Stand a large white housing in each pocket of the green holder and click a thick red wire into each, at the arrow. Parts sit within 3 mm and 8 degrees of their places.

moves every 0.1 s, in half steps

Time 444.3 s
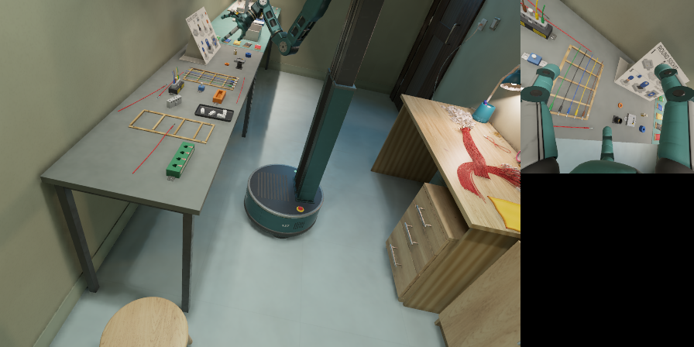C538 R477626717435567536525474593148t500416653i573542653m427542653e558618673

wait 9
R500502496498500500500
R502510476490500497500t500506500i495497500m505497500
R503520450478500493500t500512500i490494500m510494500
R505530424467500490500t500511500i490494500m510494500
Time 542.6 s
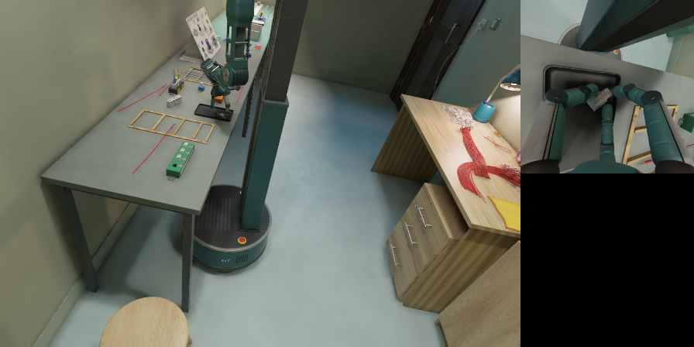C538 R486696608527588462456477414027t500476652i516509651m480511652e496623561

R498480502498500498500
R493480512490500493500t500501501i504502502m500500501
R484484523481500487500t500501500i501500500m501499500
R480488529475500482500t500504499i496498498m505497498
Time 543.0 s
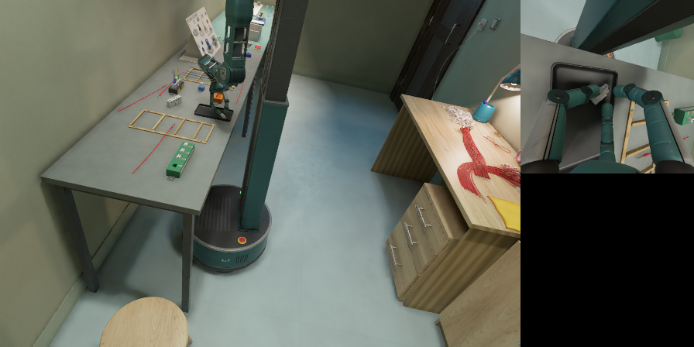C538 R485692611533582454454472416025t500478652i517510651m482511652e492623567

R478490531475500482500t500500501i502501501m499500501
R478492529475500482500t500499501m498501501
R480492527475500482500
R485492521481500485500
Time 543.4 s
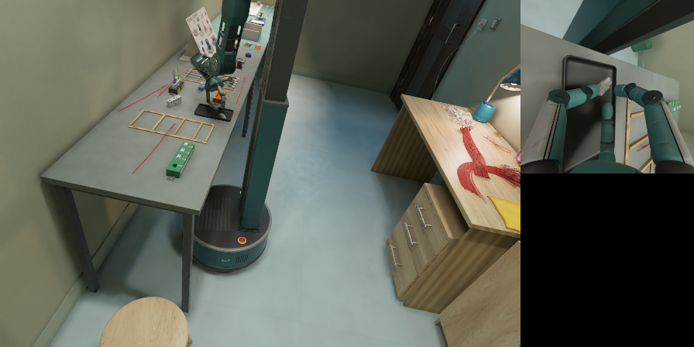C538 R480689617543567440449463422027t500478653i518511653m481511652e482622584

R489494515487500489500
R495498508
hold
hold
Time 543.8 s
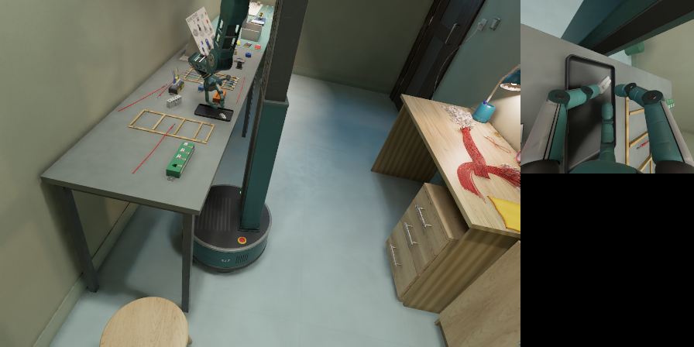C538 R480689618545563437448461424027t500478653i519511653m481511652e477621590

hold
R500500500
R500500500
R505504492500502500500
R511510483498504500500
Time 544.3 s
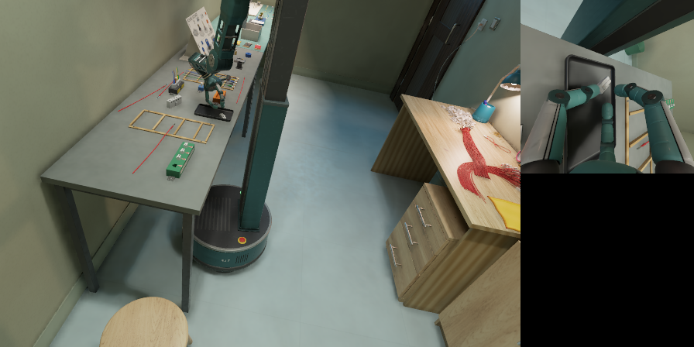C538 R480689618545563437448461424027t500478653i519511653m481511652e478621589

R516518477500504500500
R518522477500504500500
R511520483
R505518492500502500500
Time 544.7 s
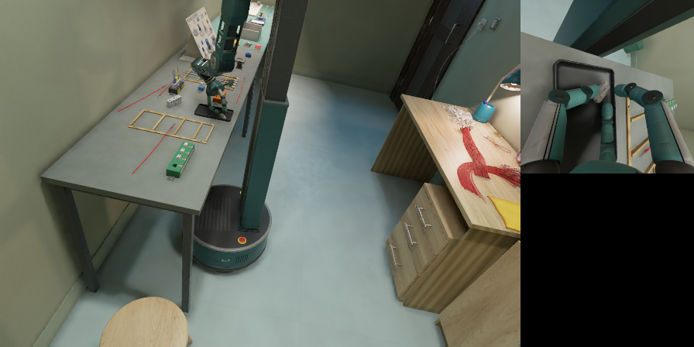C538 R483693613543563435445461426027t500478653i519511653m481511652e480622587

R502516498
R500514498
R500510498
hold
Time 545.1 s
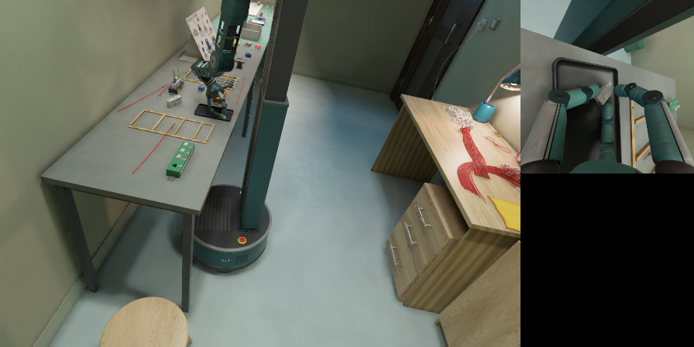C538 R483696612543563435445461426027t500478652i519511653m481511652e479621588

hold
Rt500502500i497498500m502499500
Rt500504500i495497500m504498500
R500502500t500504500
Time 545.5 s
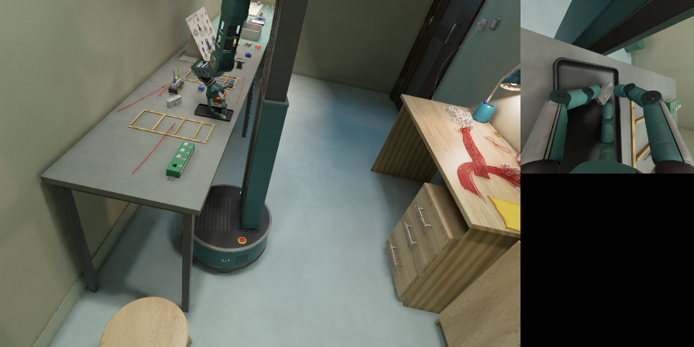C538 R483696612543563435445461426023t500480652i517510653m482510652e479621588

Rt500504500i495497499m504498500
Rt500499500i495497500m499500500
hold
Ri496498500
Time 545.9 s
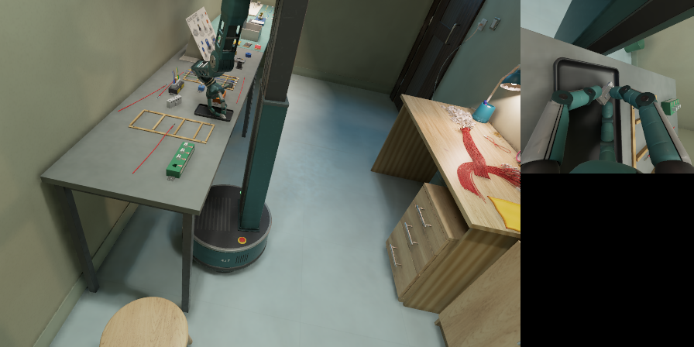C538 R483697613543563435445461426017t500481652i511506653m483510653e479621588

Ri495497500
Ri495497500m501500500
Ri495497500
Rt500502499i497498497m504498498
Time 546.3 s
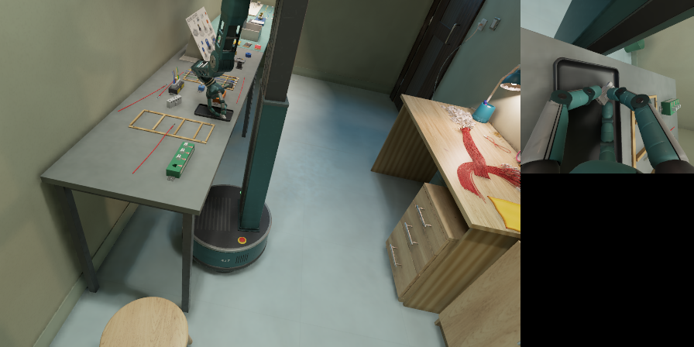C538 R483697613543563435445461426015t500481652i507504654m483510653e479621588

Rt500504498i495497495m506496497
Rt500505498i494497495m507496497
Rt500503499i496498498m505497498
Rt500503499
R500502500t500504499i496497498m506497498
Ri496498498m505497498
Rm506497497
Rt500505498i495497497m506496497
hold
hold
Rm507496497
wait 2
R500500498
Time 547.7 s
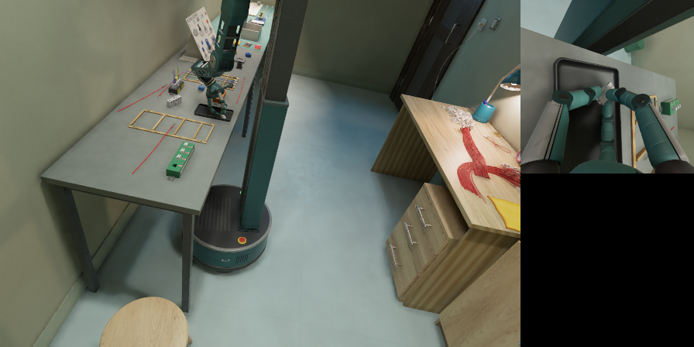C538 R483696613543563435445461426011t500482652i506503651m485509652e479621588

R500494498
R500486500i497498498m506497497
R500476500t500504498i500499500m504498497
R500470500
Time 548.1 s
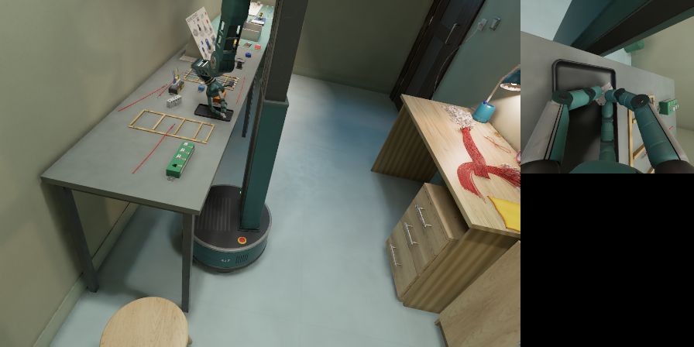C538 R483694612543563435445461426010t500482652i504502651m485509652e480622586

R500466500
R502464500m505497498
R500476500
hold
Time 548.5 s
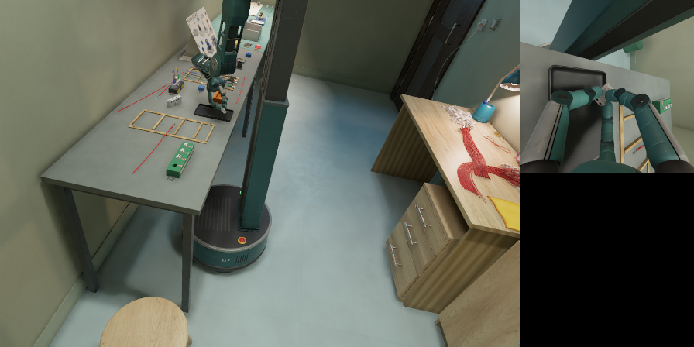C538 R483687613543563435445461426011t500482652i505503651m484509651e482622584

hold
R500500500
R498498502502500502500
R484492507509504509500
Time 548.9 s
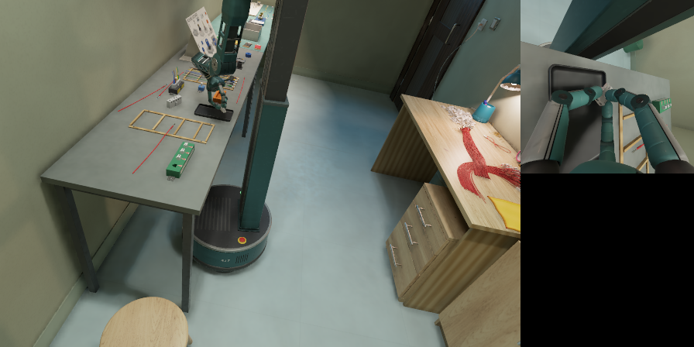C538 R483687613542564436445461426011t500482652i505503651m484509652e482622583

R465486514519508515500
R446478523529512524500
R432470528536516532500
R426468529540518535500t500505498m506496497
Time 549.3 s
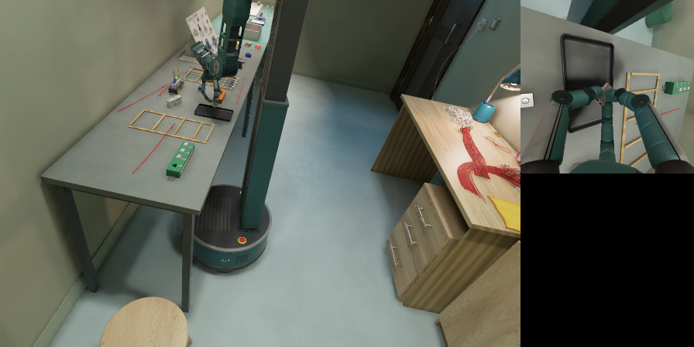C538 R470682618521584450445468423011t500482652i505503651m484509652e484623580

R424470525540520535500t500506497i498499499m507495496
R419470517534522538500m507495496
R412468504529524542500m507495496
R406468490521528543500m507495496
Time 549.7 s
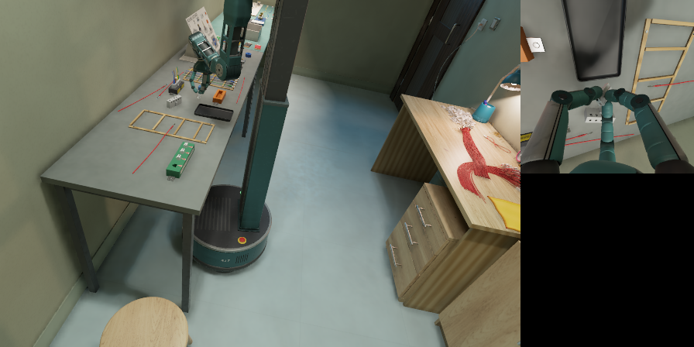C538 R453676622493595470441472424010t500483651i504502651m485509651e487624574

R403470476515532545500m507495497
R405472458505534544500
R408474442497534544500
R413478426489534541500m507494496
